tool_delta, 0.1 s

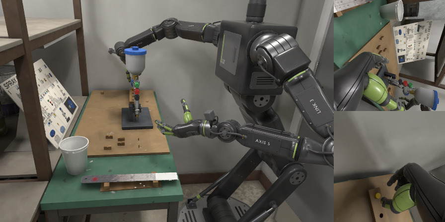R -192 429 1452, 0 100 0, 58 0 82, 17, tips 15 24 124, 15 69 125, 6 43 74, -10 40 66, -21 39 60. L 29 356 807, -50 -28 82, 73 -64 22, 96, tips 15 13 123, 21 -106 124, 4 -107 125, -13 -107 122, -28 -104 102. Base. Camera 534, 2 40 92, 100 -4 0

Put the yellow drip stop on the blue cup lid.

R500500500500500500501t500500500i500500500r500500500l500501500 L500500500500500500500t500500500i500499500r500501500l500500501 B500500500
